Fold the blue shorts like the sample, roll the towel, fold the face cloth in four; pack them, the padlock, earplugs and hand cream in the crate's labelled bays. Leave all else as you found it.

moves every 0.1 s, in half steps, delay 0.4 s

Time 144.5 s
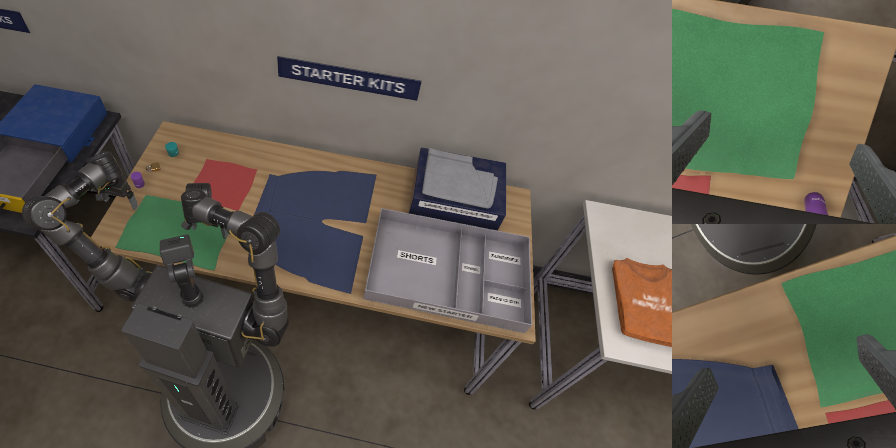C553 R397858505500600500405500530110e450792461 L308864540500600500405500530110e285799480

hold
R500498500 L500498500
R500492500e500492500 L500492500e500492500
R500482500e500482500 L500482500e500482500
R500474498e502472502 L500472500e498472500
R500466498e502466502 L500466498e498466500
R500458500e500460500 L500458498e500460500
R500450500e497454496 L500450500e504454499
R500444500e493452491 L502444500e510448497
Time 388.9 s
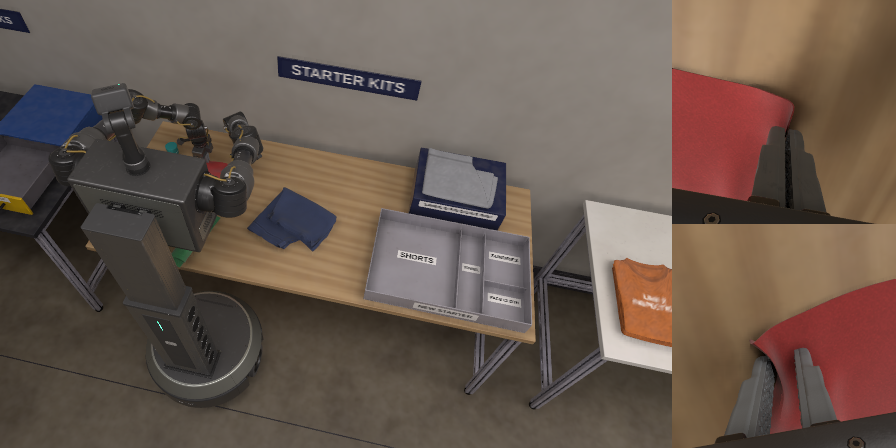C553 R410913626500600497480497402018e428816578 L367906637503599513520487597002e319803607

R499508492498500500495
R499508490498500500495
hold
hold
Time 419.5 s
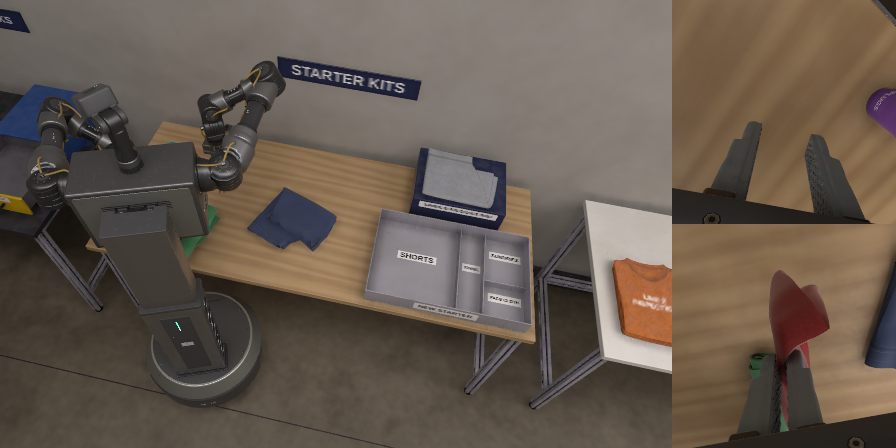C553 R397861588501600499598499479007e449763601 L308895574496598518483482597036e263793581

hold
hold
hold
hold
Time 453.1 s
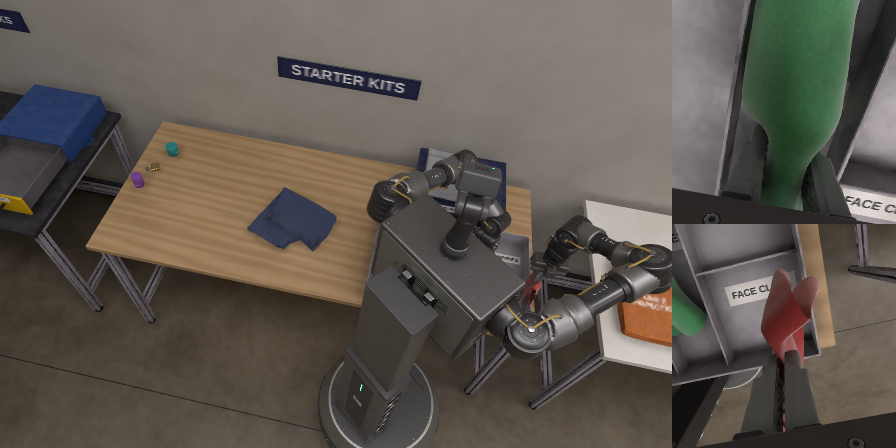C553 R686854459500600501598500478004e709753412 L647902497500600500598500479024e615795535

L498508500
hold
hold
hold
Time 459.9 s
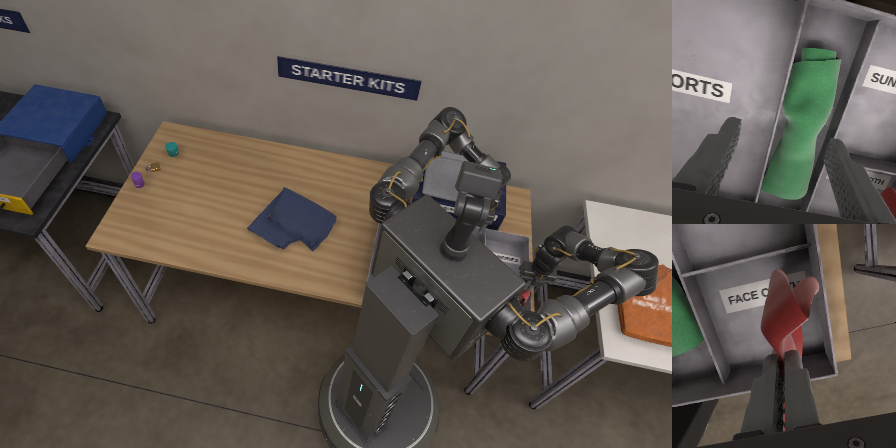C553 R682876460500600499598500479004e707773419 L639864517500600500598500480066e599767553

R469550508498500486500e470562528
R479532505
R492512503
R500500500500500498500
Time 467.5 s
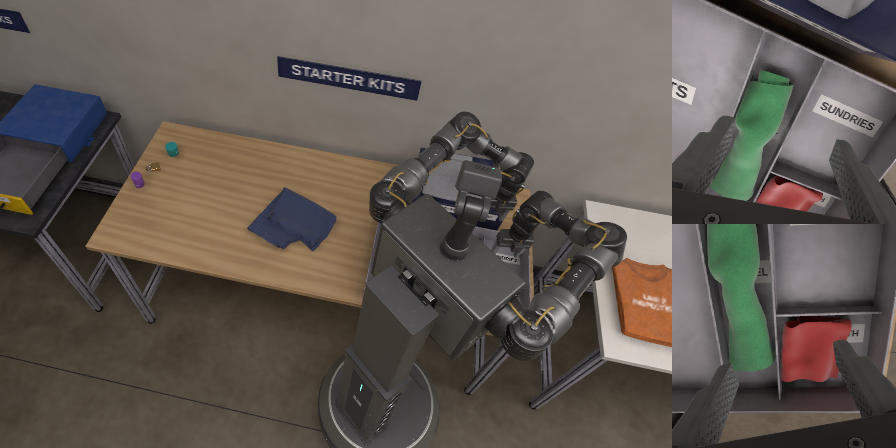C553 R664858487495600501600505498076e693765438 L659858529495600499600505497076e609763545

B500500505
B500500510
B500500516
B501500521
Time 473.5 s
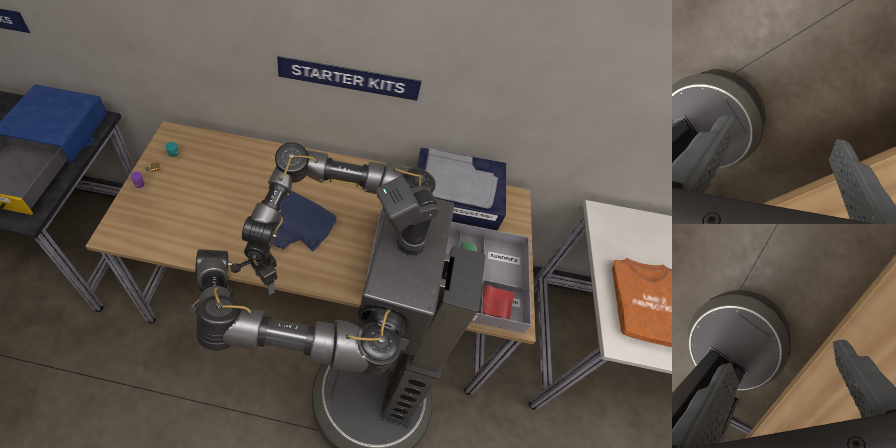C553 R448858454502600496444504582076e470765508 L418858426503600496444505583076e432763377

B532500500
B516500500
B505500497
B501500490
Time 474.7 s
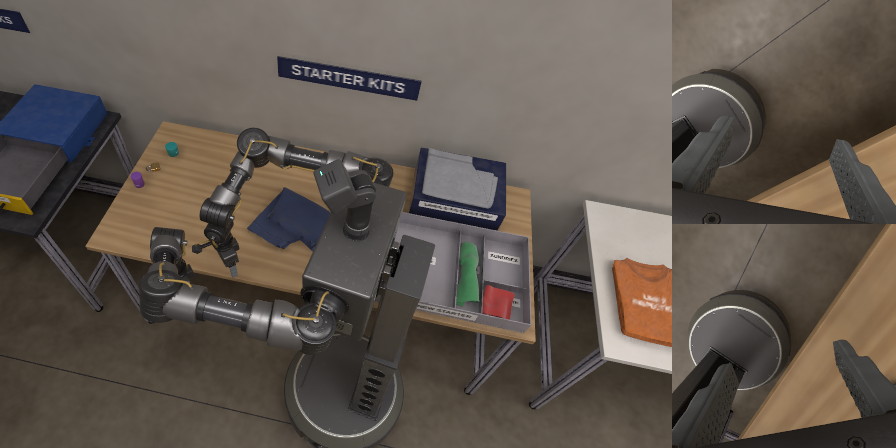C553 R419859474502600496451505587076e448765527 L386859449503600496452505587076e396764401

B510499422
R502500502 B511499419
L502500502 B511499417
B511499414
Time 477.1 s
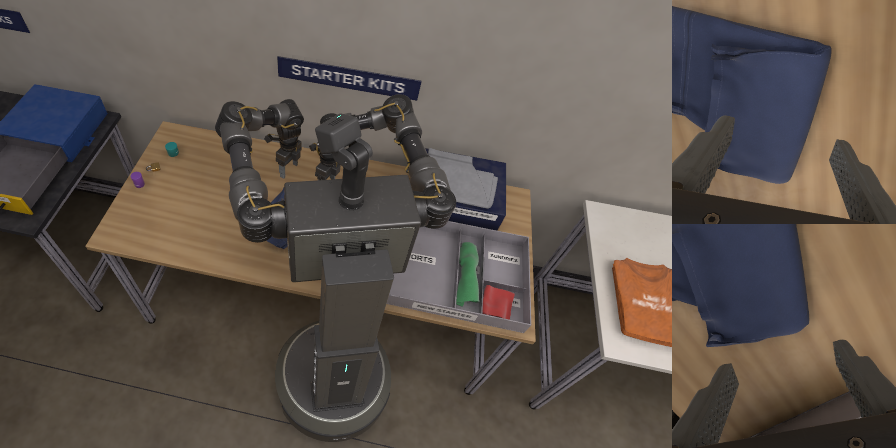C553 R503859565497600496554505584076e560765565 L465859582498600495554505584076e425764548

hold
R500536502498500502494 L501536508498500502494
R500572502 L502572514
R501596504498500502500 L504596519498500502500
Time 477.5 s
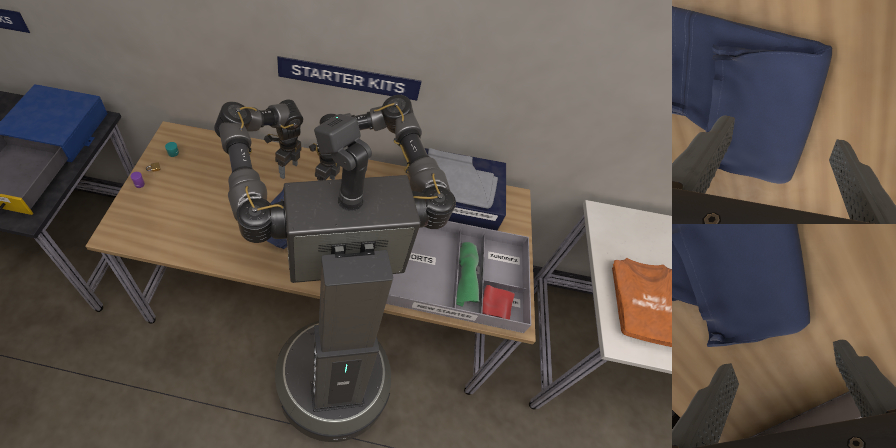C553 R502858565497600496554505584076e560765565 L464858582498600495554505584076e425763548

R499592508498500502500 L505594525498500502500
R499592504496500501500 L503594521497498504500
R500590502 L506592519
R502590502497500504500 L504592519500500502500
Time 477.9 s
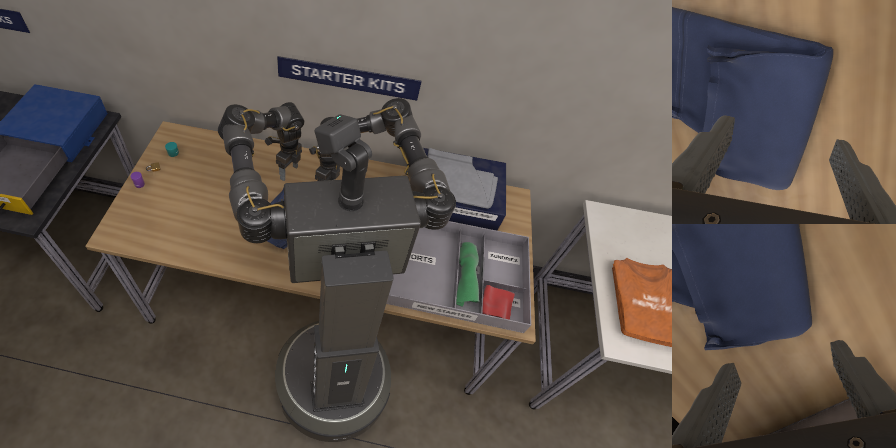C553 R502868565497600495554506584070e559774565 L465868583497600494554507584070e430772549

R502592502 L504592519498500502500
R502596502 L504596515
R500596500500500502500 L505598509
R500574500 L500578502502500502500
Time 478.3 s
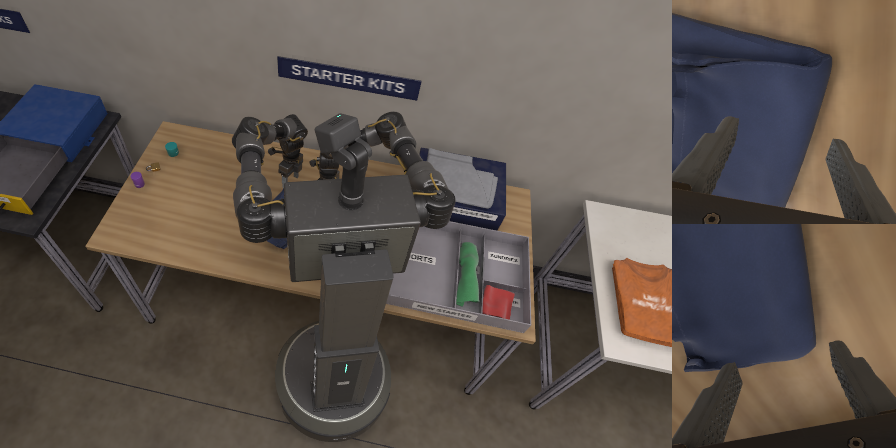C553 R502884566496600492554509584070e557784563 L465884587496600492553509584070e438783550

R498548498 L500552500
R498522500 L500524500
R500508500 L502508500
hold
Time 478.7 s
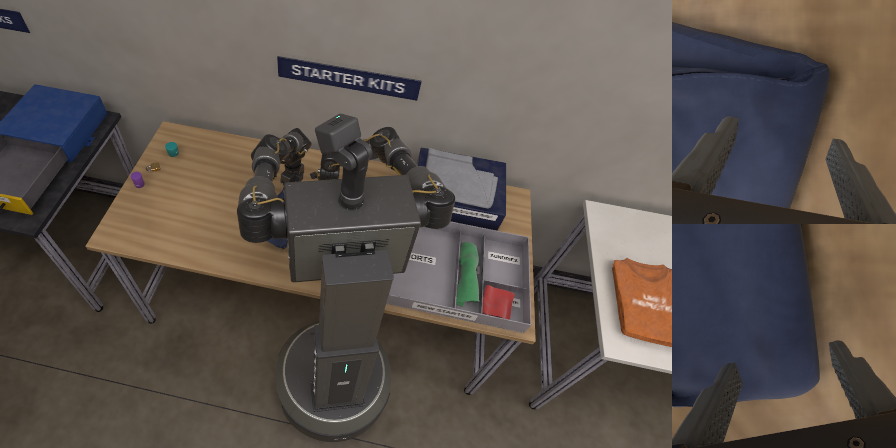C553 R503906566494599491553511584070e553801558 L466906590495599490553511584070e457804546

hold
hold
R500502500 L500502500
R500504498 L500504500
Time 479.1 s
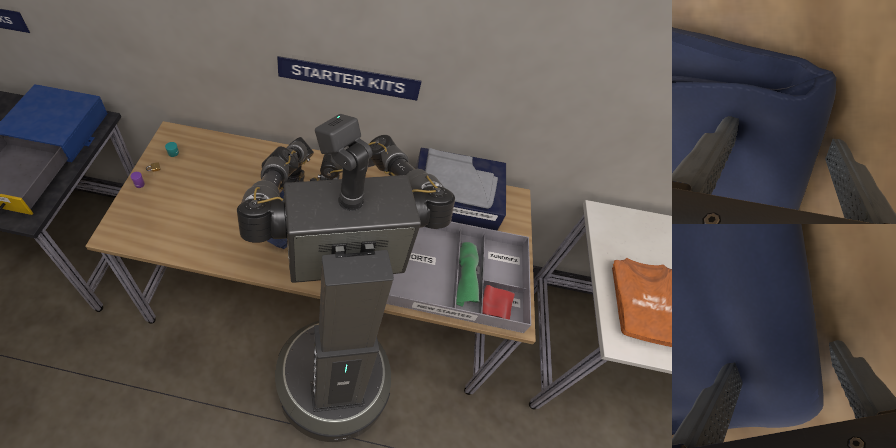C553 R503911566494599491553511584070e552803557 L466910590494599491553511584070e461808544

R500506498 L500508498
R500506498 L498508500
R498508500 L498508498
R498508500 L500508498
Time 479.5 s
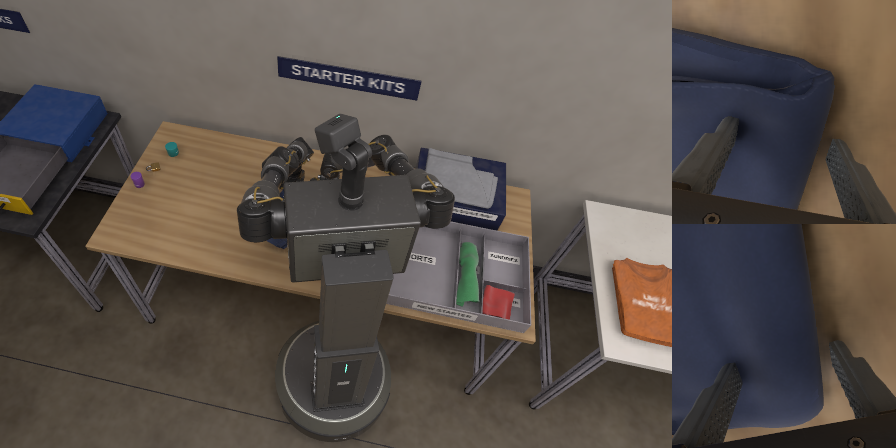C553 R503911566494599491553511584070e552804557 L466911591494599491553511584070e461809544

R498508498 L500508500
R500506498 L500508500
hold
hold
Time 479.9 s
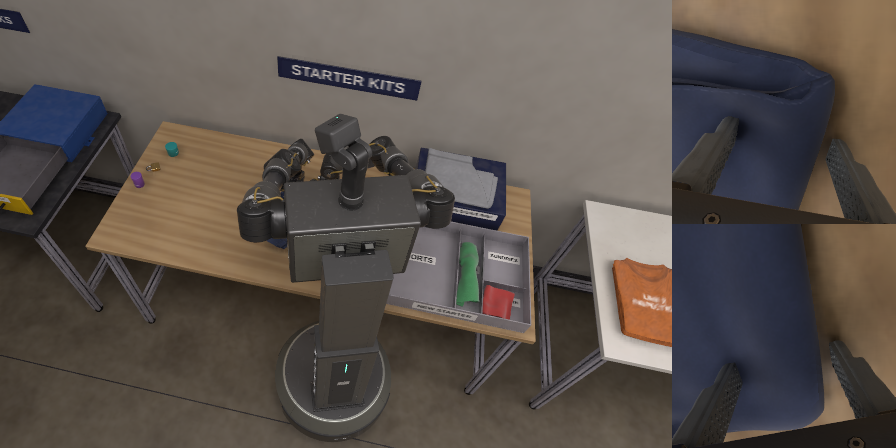C553 R503912566494599491553511584070e552804556 L466912590494599491553511584070e462810543

R500508500
hold
hold
hold
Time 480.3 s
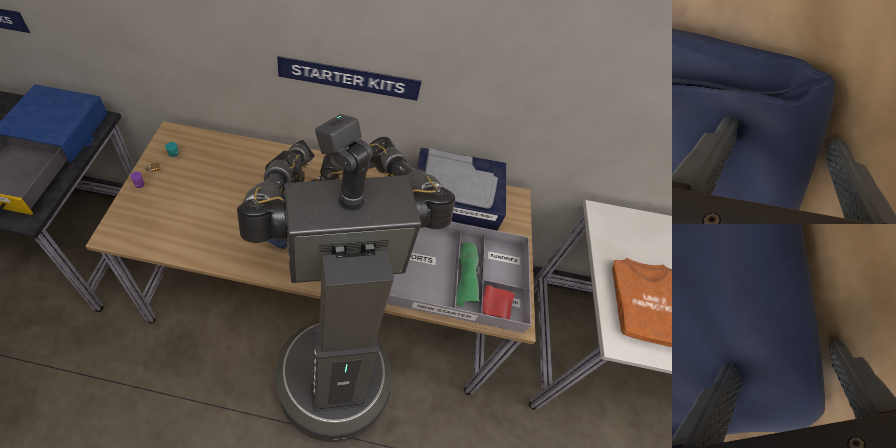C553 R503912566494599491553511584070e552805556 L466912590494599491553511584070e463811542

R498506498498500500494 L498508498500500500493
R497506496 L497508496
R495506493498498500486 L495506493498500500486
R493506491498498502500 L495506491
R497506496500500500492 L497506494498500500491
R497506494 L495506493
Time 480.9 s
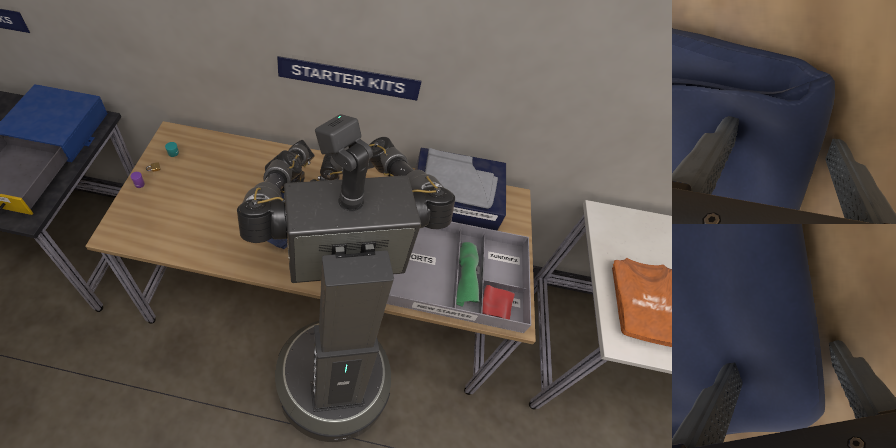C553 R503912566494599491553511584069e551805556 L466912590494599491553511584064e463811543

R499506496498500500493 L497508496500500500494
R497506494498500502500 L497508496498500500500
R497506496498500500492 L497506496498502500492
R497506494 L497506494
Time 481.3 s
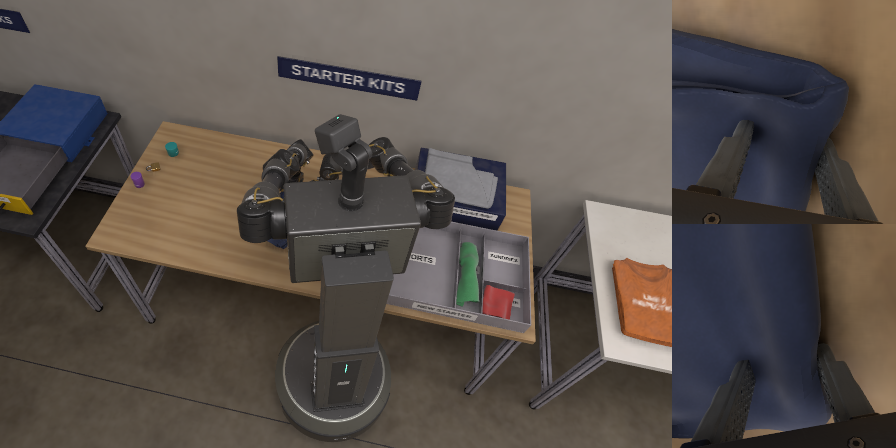C553 R501912564494599490553512584048e551805556 L465912588493599489553512584047e461810543

R499506496500500500493 L497508494500500500492
R497506494 L495508493498500502500
R499508496500502500492 L497508496498500502492
R497506494498500500500 L497506496
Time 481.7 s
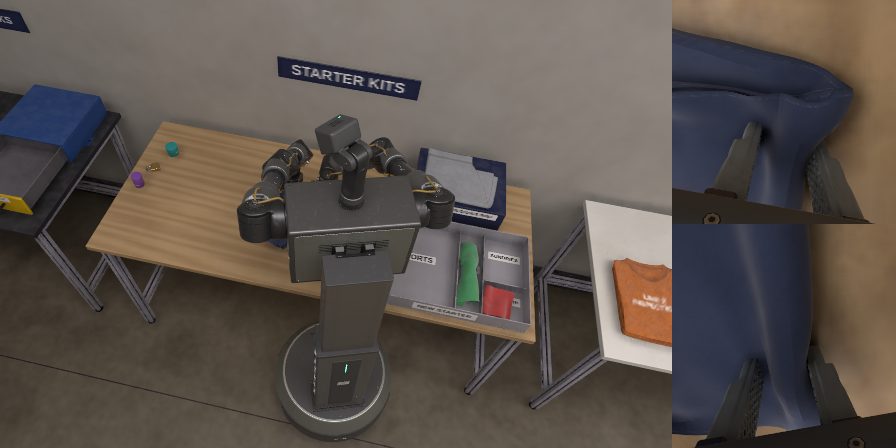C553 R500912563493599488552514584034e551805556 L464912587493599488553514584035e461810543

R499508496498500500490 L495508495500500500491
R497508494498500500490 L495508493
R495508491498500500491 L493506493498500500491
R495506491498500502491 L493506493498500502491
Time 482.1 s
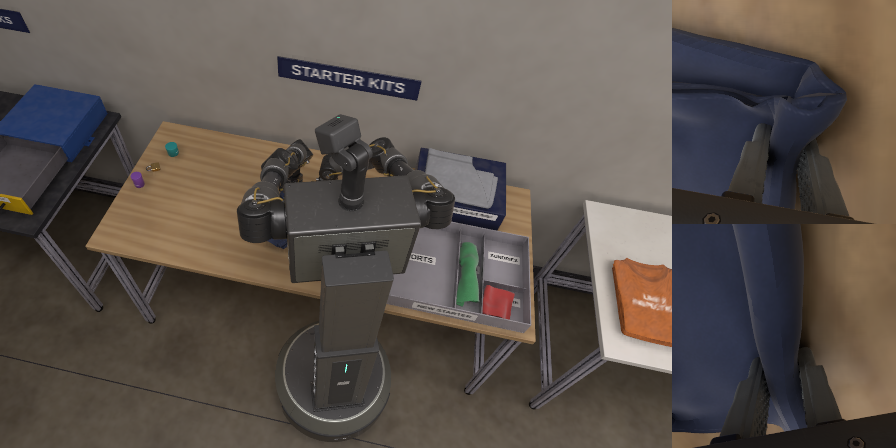C553 R500912562492599487553515584022e551805556 L464912586492599487553515583022e460809544

R495508493498500502492 L493508493498500502492
R499508496500500500493 L497506496498500500492
R498506498500500498493 L496508497500498500493
R498506500500500498493 L494508499500498500493
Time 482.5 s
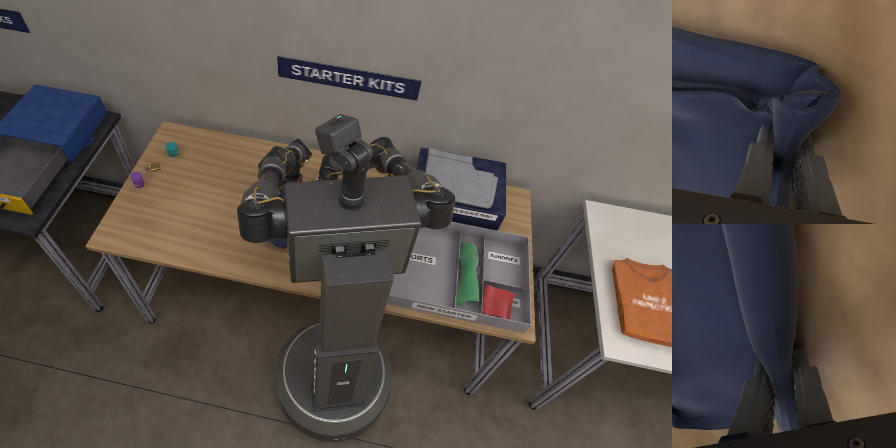C553 R499911561491599486553517583015e552805556 L463912585491599486553516583016e458808544

R498508500500500500493 L494508499500500500493
hold
hold
hold
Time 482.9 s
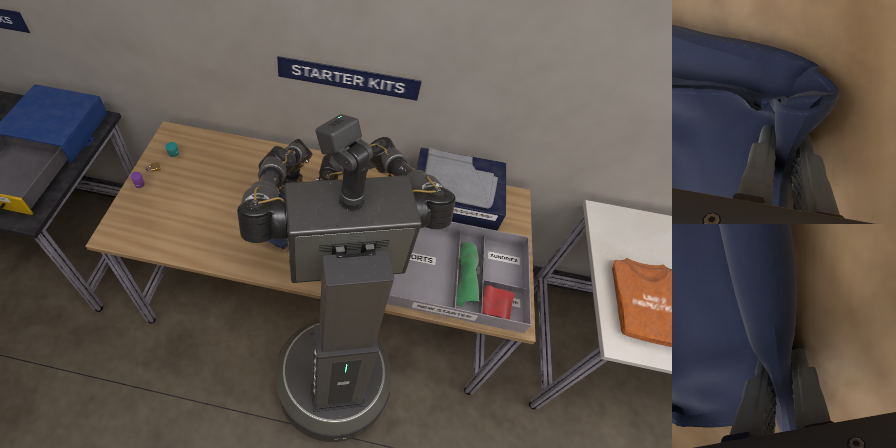C553 R499911560491599486553517583012e552805556 L463912585491599486552517583013e457808544

hold
hold
R498488500502500498500 L494488497
R498468498503500496500 L493468495502498498500
R498454498503500496500 L490454497504498497500
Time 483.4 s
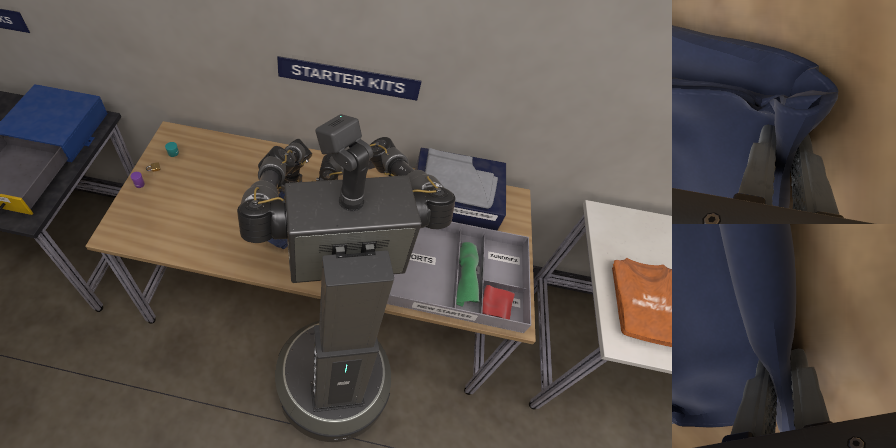C553 R499911560491599486553517583012e552805556 L463911584491599486553517583013e457808544

R495450493503500496500 L491448495
R497448492504500497500 L493444491504500499500
R498450488504500497500 L493444489504500499500
R496450487504500497500 L491446489504500497500
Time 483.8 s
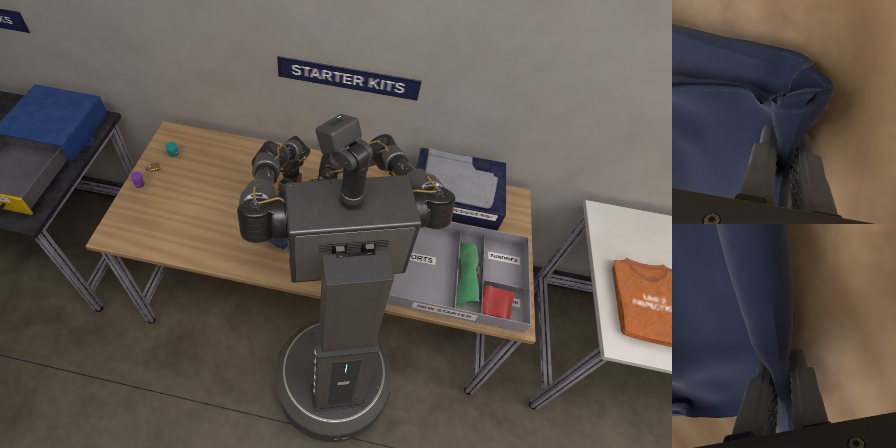C553 R499907560492599487553515584011e552803557 L462908584492599487552516584012e451804546

R492452487 L489450488504500497500
R488454484503500496500 L486452484504500499500
R490452483504500497500 L484450482504500499500
R490452481 L486448482504500497500
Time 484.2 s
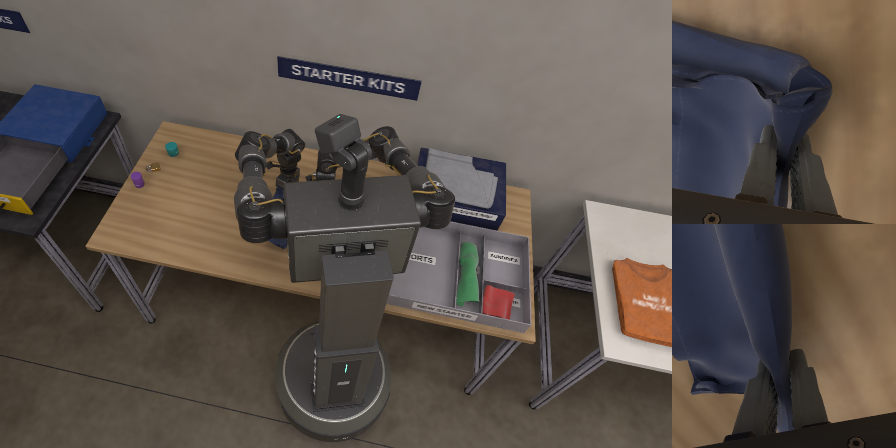C553 R498897558494599490553512584011e553796560 L461897582493599490553512584012e438795548

R490456483504500499500 L488454482
R494472487 L491470489502498498500
hold
L498496502
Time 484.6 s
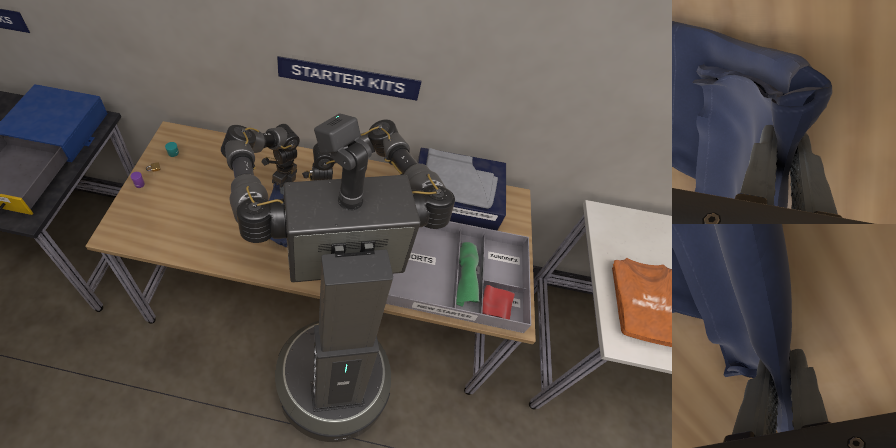C553 R495886555496600493553508584011e552788561 L458886578496600493553508584012e424786547

hold
hold
hold
hold
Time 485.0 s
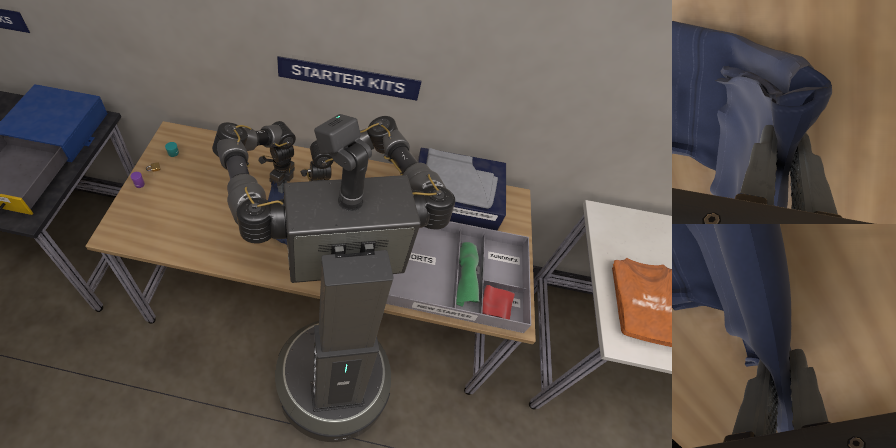C553 R494882553496600494553507584011e551785561 L457882576497600494553507585012e420783546

hold
R501472494500496498500 L497472496502498500500
R499444490502494498500 L495444489
R500428488502494498500 L496426487504496499500e472446496
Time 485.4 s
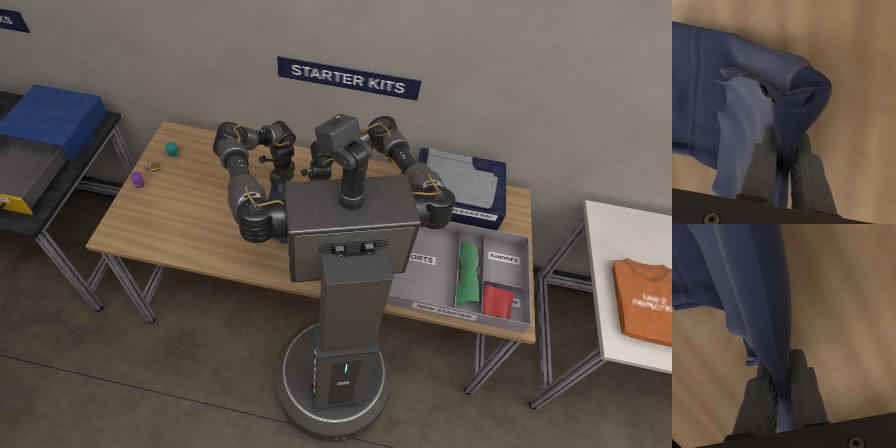C553 R494882553496600494553507584011e551785561 L457882576497600494553507585012e420783546

R504432488503494496500 L498428486504496499500e476438495
R511434495503494496500 L502432488504494499500
R518440502502492498500e508436503 L508438489502492500500e491448495
R527444512502486498500e516424504 L515442494502486500500e498450498
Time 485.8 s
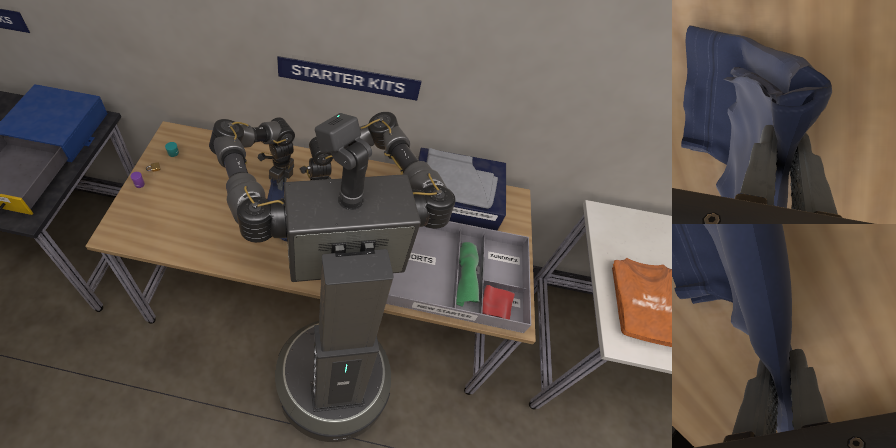C553 R494873552497600495551506586011e551779562 L457874575497600495551506586012e416777545

R534452517502478498500e526434503 L519448492502480500500e508452501
R541458522502476498500 L527454494502476498500e514458502
R547460528502474498500 L531456494504474499500e518464502
R550466535502474498500 L537462497502474498500e522474505
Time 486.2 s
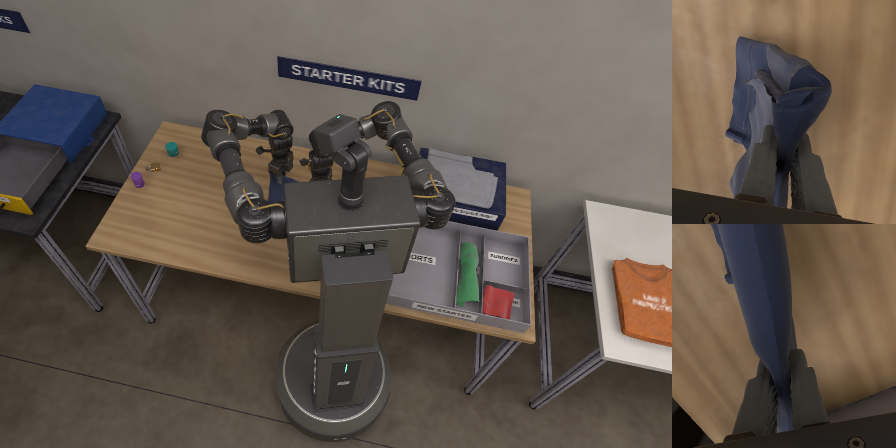C553 R497861552499600497545503589011e552766563 L458861573498600497546503589012e414766544

R553472539502474498500 L538468499502474500500e527472506
R553474539502476500500 L540472501502474500500e533466506
R553478539500476500500 L542478500502474500500e533474506
R551482541500476498500 L542480500502474498500e533488508
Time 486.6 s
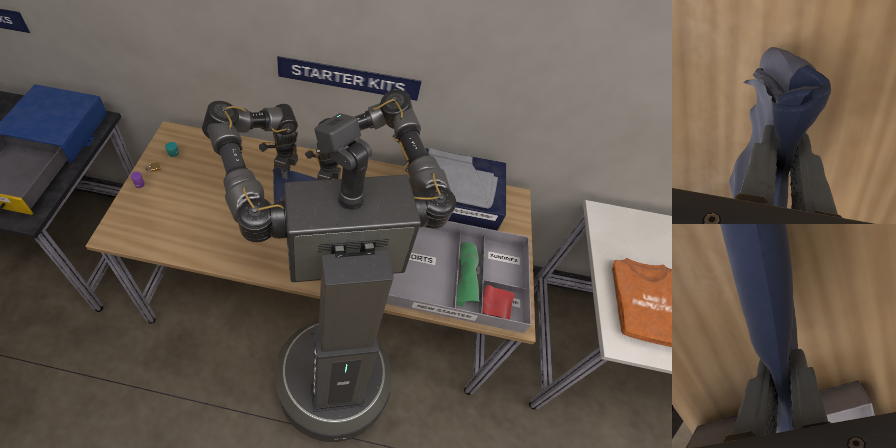C553 R506853558500600499529501596011e561757564 L464853571499600499531501595012e417759545

R547486541500474498500 L542484500500474500500e533494508
R543488540500474500500 L542488502500474500500
R543492540500474500500 L542492502500474500500
R543492540500476500500 L544492502500474500500e539490507
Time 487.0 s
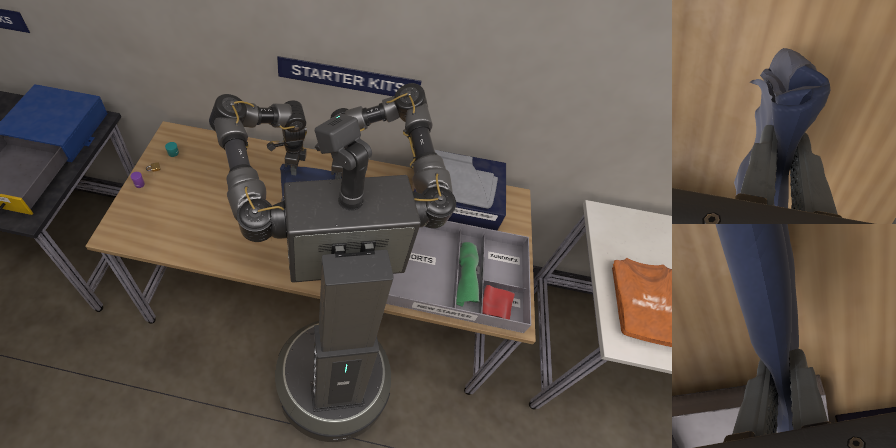C553 R516848566500600500512500599011e571752565 L473848572499600500513500599012e424754546

R541494538500474500500 L544494502500474500500e544482506
R539494538502474500500e530498500 L542494504500474500500e542484504
R534496535502476500500e526502499 L538496501500476500500e536500505
R521498523500486500500 L526496501e522502503
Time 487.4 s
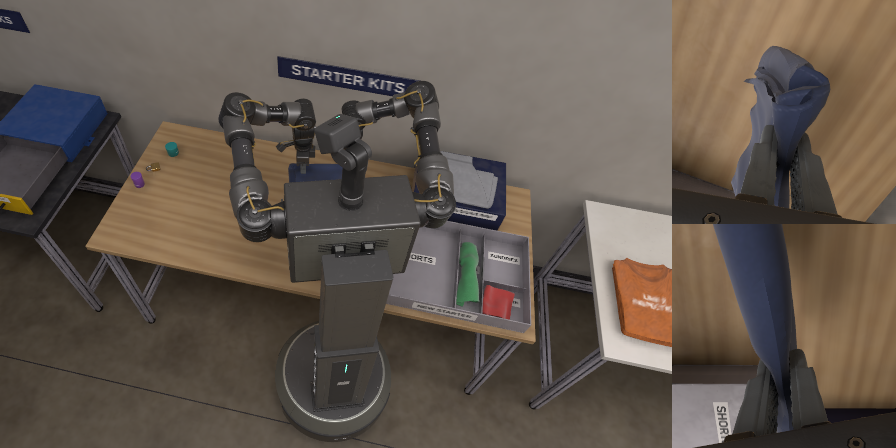C553 R525846575500600500494501600011e579750565 L482846572499600500495500600011e431754548

R507498509500494498500 L510498499500494500500
R500498500
hold
hold
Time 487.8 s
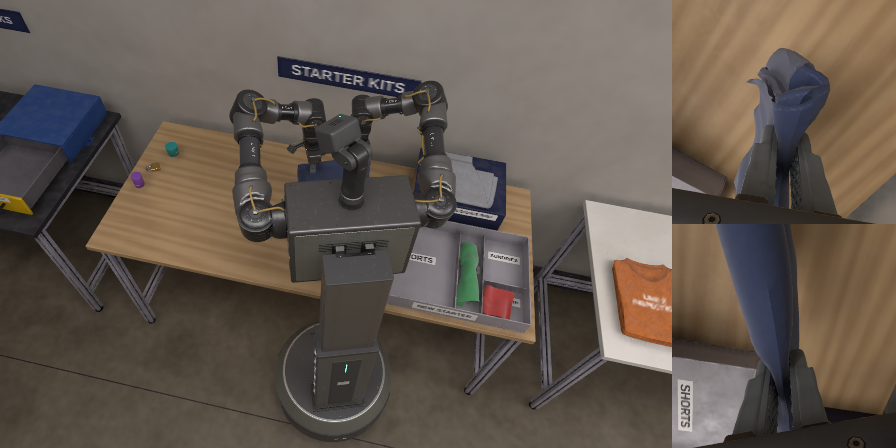C553 R532846581500600500480500598011e584750565 L489845573499600500481500598011e438752549

hold
L500500500500498500500
hold
R500498498
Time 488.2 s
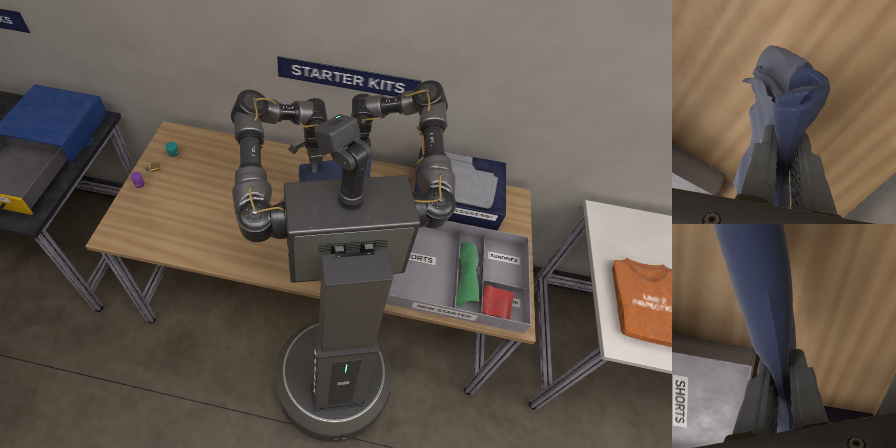C553 R532846582501600500479500598011e584749564 L489845573499600500480500598011e439752549

R500498498
L500498498
hold
hold
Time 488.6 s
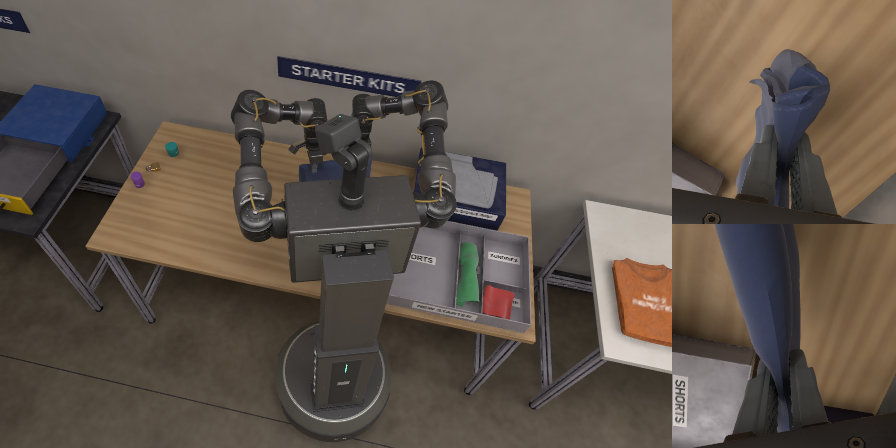C553 R532846582501600500479500598011e584749564 L489846573499600500479500598011e439752549

L500498500
R500490500e504492501 L498490500e498490500
R500474500e504476501 L498474500e498474500
R500456498e504458501 L500456498e498458500
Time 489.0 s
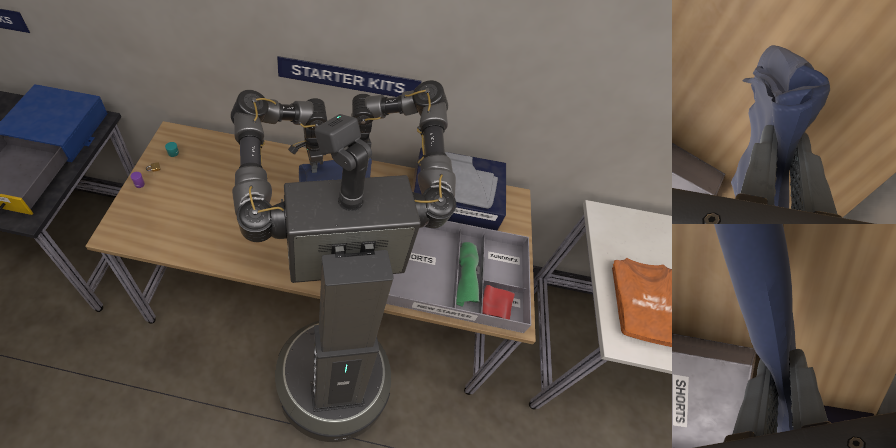C553 R532846582501600500479500598011e584749564 L489845573499600500479500598011e439752549

R500448498e502450498 L500448498e500452500
R500448498e502452498 L500448498e498452500
R500458498e500458500 L500458498e500458500
R500476500e500472502 L498476500e500472502
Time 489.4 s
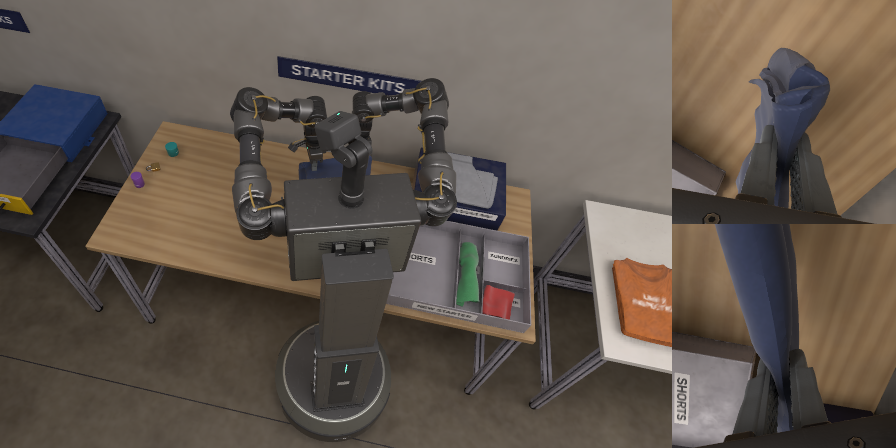C553 R532841582501600500479500598011e584745564 L489841573500600500479500598011e439748549

Re498490502
hold
L500500500
hold
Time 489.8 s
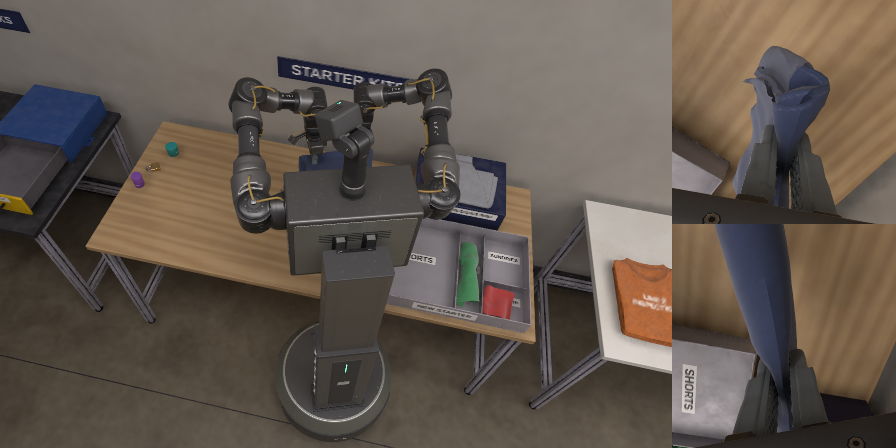C553 R532833581501600500479500598011e584738564 L489833573499600500479500598011e439741549

hold
hold
hold
hold
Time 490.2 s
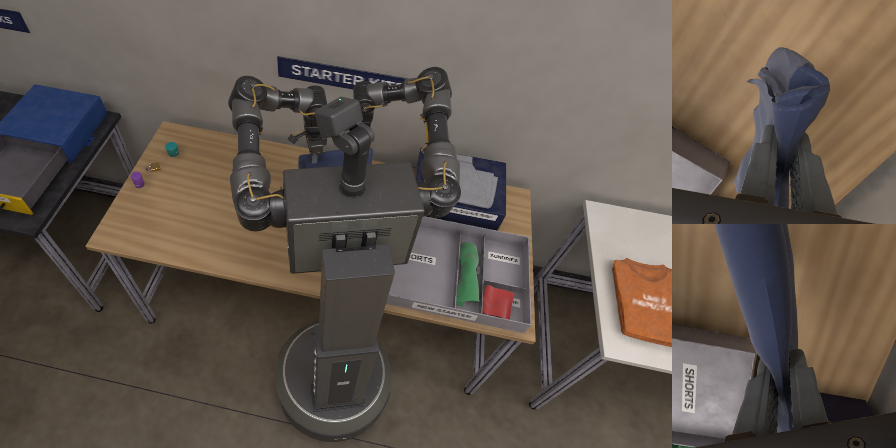C553 R532833582501600500479500598011e584737565 L489833573499600500479500598011e439739549

hold
hold
hold
hold
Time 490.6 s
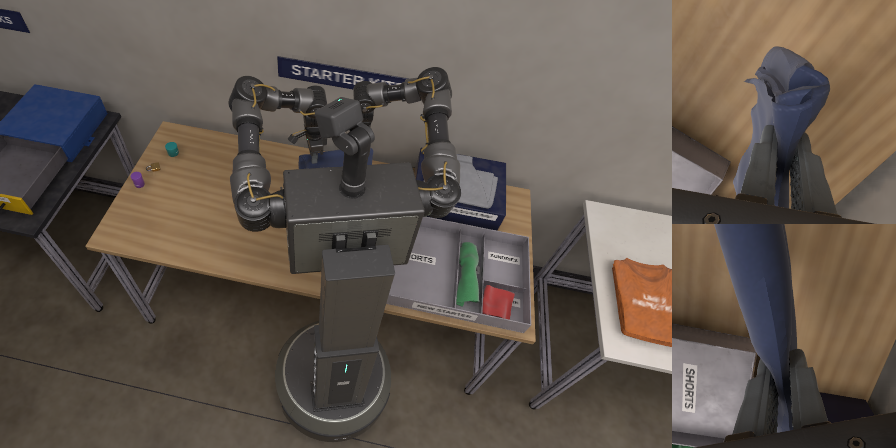C553 R532833582501600500479500598011e584737565 L489832573499600500479500598011e439739549

hold
B499500498
B497500490
B493500478
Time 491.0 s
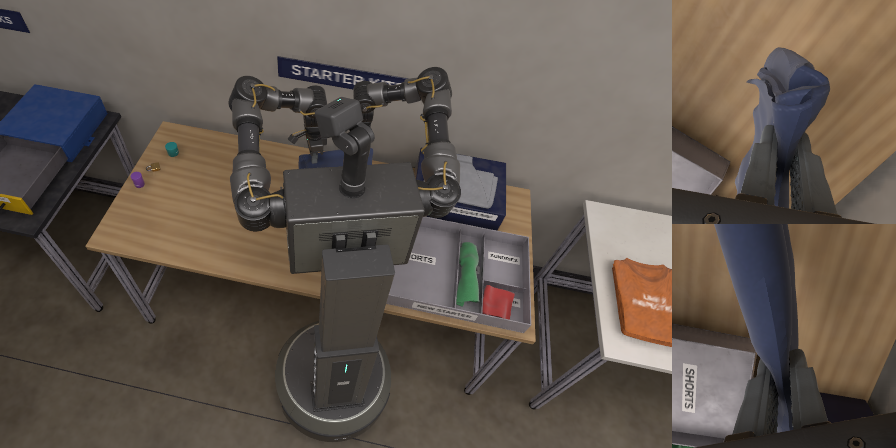C553 R532833582501600500479500598011e584737565 L489832573499600500479500598011e439739549

R504498497 B488500464
L507496495 B484501451
B480501440
R507498495 B477501431
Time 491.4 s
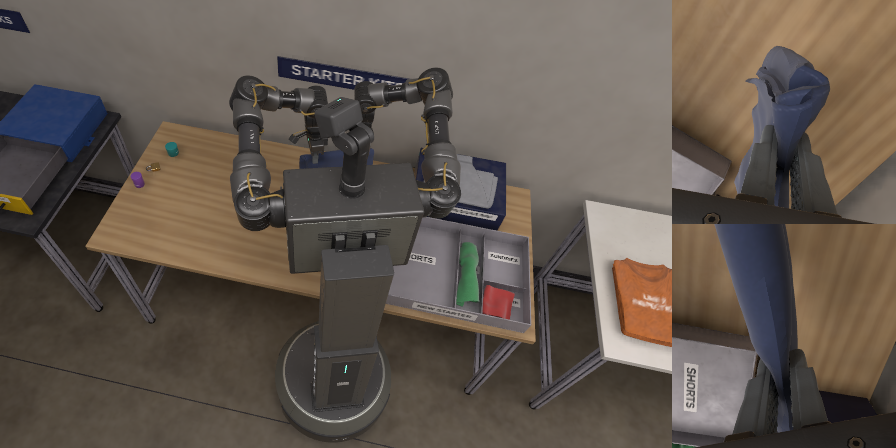C553 R534833581501600500480500598011e585737564 L491833573500600500481500598011e440739549

L502498498 B475502425
B474502419
B474502420
R500498498 B473502422
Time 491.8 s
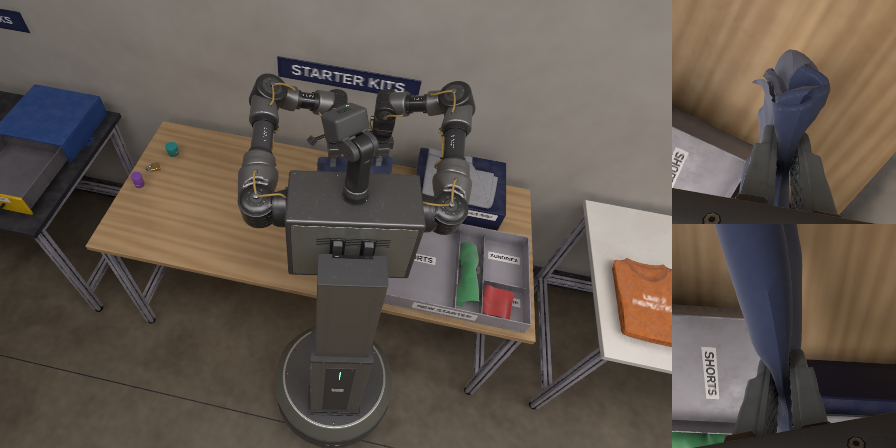C553 R557833568501600500497500600011e605737541 L514833567499600500498500600011e459739553

R500498498500502500500 L498498498 B474502423
B476502429
R498498500 B479502436
B482501448
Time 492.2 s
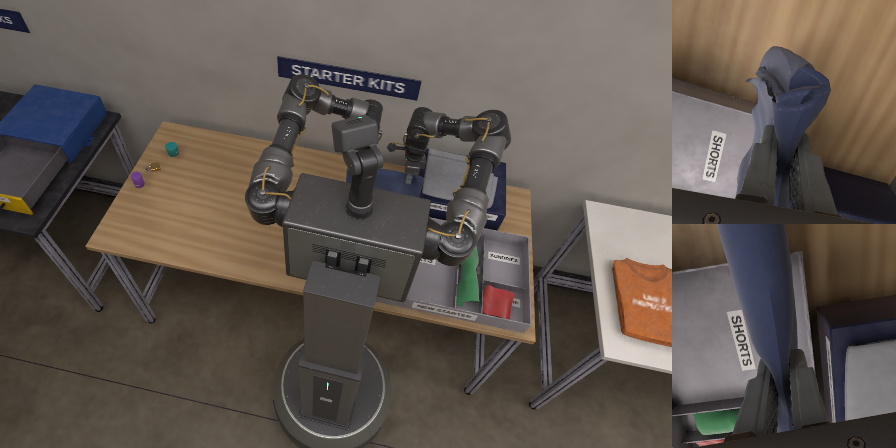C553 R581833548501600500517500599011e621737517 L538833556499600500517500598011e479739553

R496500503 L496500503 B486501460
R495500505 B491501472
L493500505 B495501484
R497500506 L495500505
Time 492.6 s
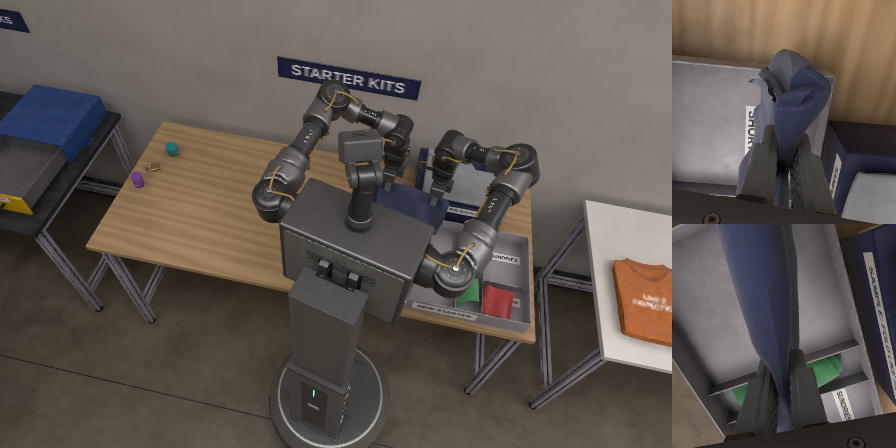C553 R602833521500600500538500592010e635737478 L561832538499600500538500593011e506739548

hold
hold
hold
hold
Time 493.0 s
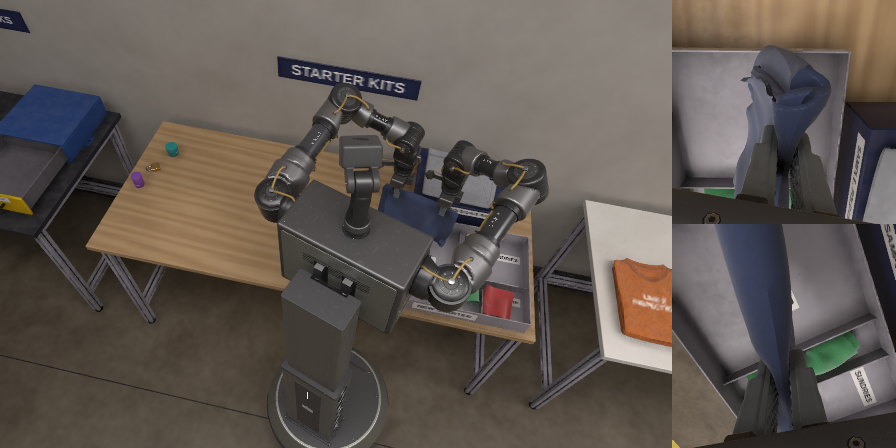C553 R605833514500600500543500590010e636737469 L566832533499600500543500590011e511739546

L500498498500500500500 B500500500
hold
hold
hold
